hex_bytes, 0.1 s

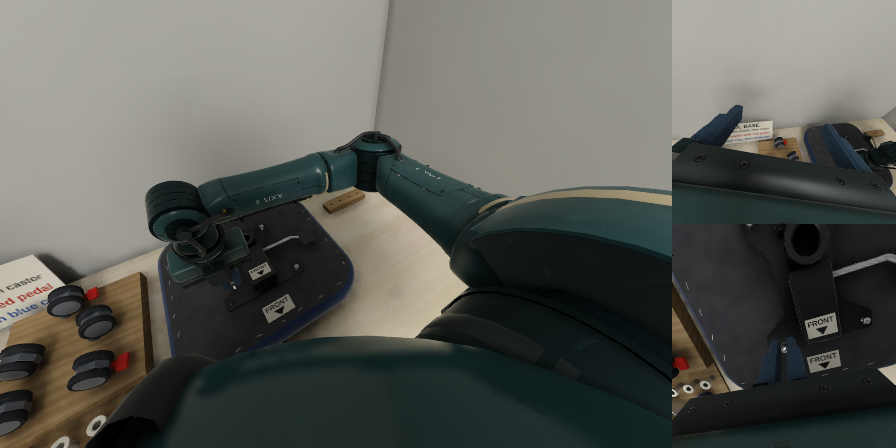R -208 401 226, -5 99 10, 86 -1 51, 10. L -529 4 13, -28 41 87, 96 7 28, 110. Base. Head -34 46. Camera 519, 0 72 69, 100 0 0

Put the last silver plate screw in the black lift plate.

7E37C182D7FD8017E4FFF800800800800800800000800800800800800
